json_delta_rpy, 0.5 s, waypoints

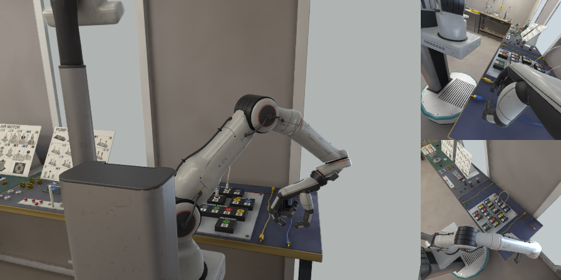R 401 -288 892, -33 5 -94, 0 100 5, 11, tips 24 43 154, 25 90 157, 9 61 105, -14 57 93, -30 55 85. Base. Camera -601 -310 1477, 92 28 -26, 29 -96 -2

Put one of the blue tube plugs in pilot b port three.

{"arm": {"position": {"x": -36.7, "y": 1.5, "z": -42.8}, "rotation": {"roll": -0.3, "pitch": -0.1, "yaw": 8.8}, "thumb": {"thumb_x": 0.2, "thumb_y": -0.5, "thumb_z": 0.1}, "index": {"index_x": 0.1, "index_y": 0.2, "index_z": -0.2}, "middle": {"middle_x": -0.1, "middle_y": 0.4, "middle_z": -0.2}, "ring": {"ring_x": 0.0, "ring_y": 0.0, "ring_z": -0.1}, "little": {"little_x": 0.4, "little_y": 0.0, "little_z": 0.0}}, "base": {"forward": 0.0, "left": -0.1, "turn_left": 0.0}}
